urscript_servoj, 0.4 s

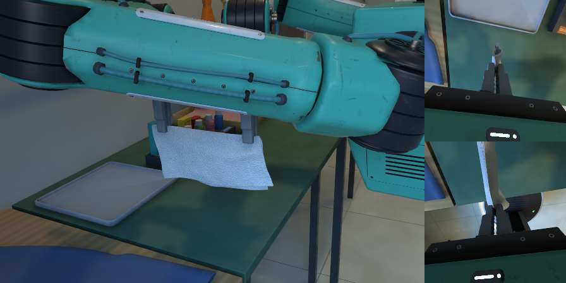R joints 107 -4 -88 110 -74 85 -72, 329 142 933, 1 0 -100, 10 -100 1, 5. L joints 108 40 -99 111 104 -88 75, 526 157 932, 0 0 -100, 10 -100 0, 5. Torso joints 494. Base. Camera -13 761 1173, 54 -78 -33, -83 -55 -6
servoj([1.8644, -0.0614, -1.5415, 1.9214, -1.3001, 1.4884, -1.2621]) # right
rq_move(243) # right
servoj([1.8895, 0.7063, -1.7261, 1.9336, 1.8152, -1.5355, 1.3021]) # left
rq_move(244) # left
set_torso([0.494])
set_base([0.000, 0.000, 0.0000])

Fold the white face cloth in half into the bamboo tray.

servoj([1.8723, -0.0595, -1.5288, 1.9177, -1.2872, 1.4982, -1.2651]) # right
rq_move(244) # right
servoj([1.8978, 0.7052, -1.7179, 1.9291, 1.8254, -1.5471, 1.3001]) # left
rq_move(245) # left
set_base([0.000, 0.000, 0.0003])
